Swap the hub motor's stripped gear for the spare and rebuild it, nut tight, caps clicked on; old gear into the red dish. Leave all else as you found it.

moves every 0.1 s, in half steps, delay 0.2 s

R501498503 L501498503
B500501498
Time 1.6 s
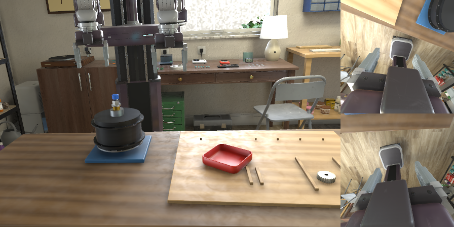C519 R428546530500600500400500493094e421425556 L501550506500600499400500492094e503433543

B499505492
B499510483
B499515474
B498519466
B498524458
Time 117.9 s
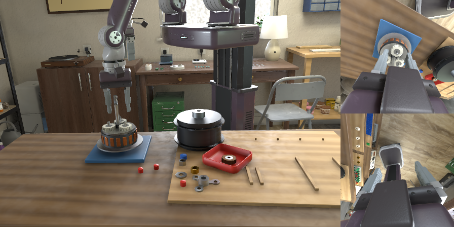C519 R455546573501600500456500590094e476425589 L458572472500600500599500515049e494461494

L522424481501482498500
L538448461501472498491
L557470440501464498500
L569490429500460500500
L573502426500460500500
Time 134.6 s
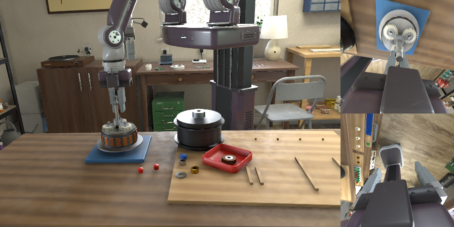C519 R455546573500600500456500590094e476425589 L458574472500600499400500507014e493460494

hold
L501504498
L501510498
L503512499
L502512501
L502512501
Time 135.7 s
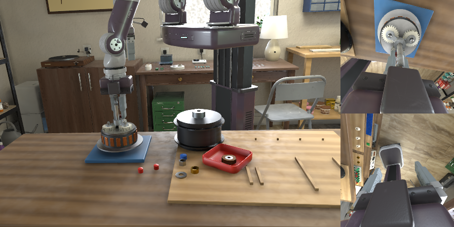C519 R455546573500600500456500590094e476425589 L458580472500600499400500507014e492465493

hold
hold
L502502501
L502494501
hold
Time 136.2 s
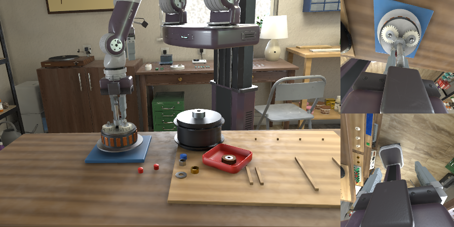C519 R456546573500600500456500590094e475425588 L458580472500600499400500507014e493466493

hold
hold
hold
L502492501500500500515
hold
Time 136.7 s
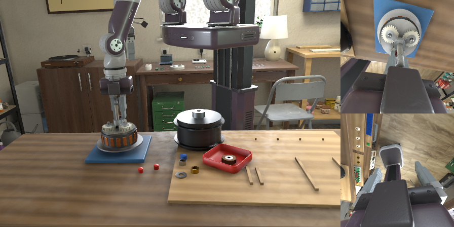C519 R455546573500600500456500590094e476424589 L458580472500600499400500507014e493466493

hold
L503498502
L502498501
L502484501
L502464501
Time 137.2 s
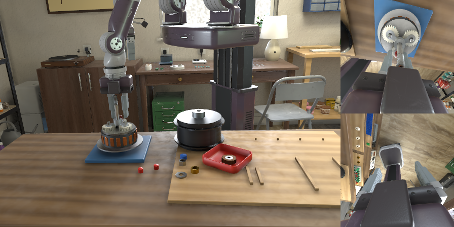C519 R456546573500600500456500590094e476424588 L458579472500600499400500507029e493465493

L502432501
L502408501
L503404499500502500500
L506414494501506498500
L519442475501514498500
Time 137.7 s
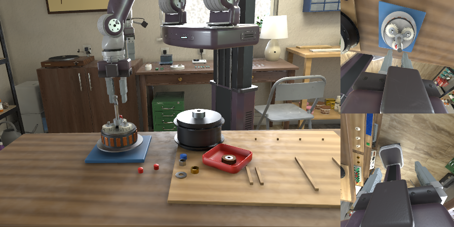C519 R455546573501600500456500590094e476424588 L458564472499600499400499507029e496455495

L535472451501522498500
L551504428500530500500
L560526417500534500500
L561544416500536500500
L559554419500536500500
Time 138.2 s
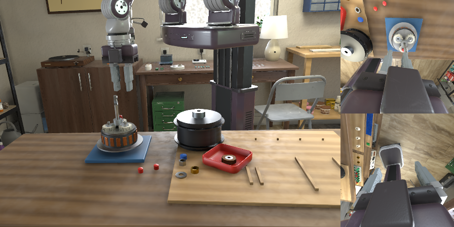C519 R455546573501600500456500590094e475424588 L467555460500600500403500526029e504447492

L556566424498538499500
L551574431497538501500
L547584437497536501500
L541590446497536501500
L532596459497536501500
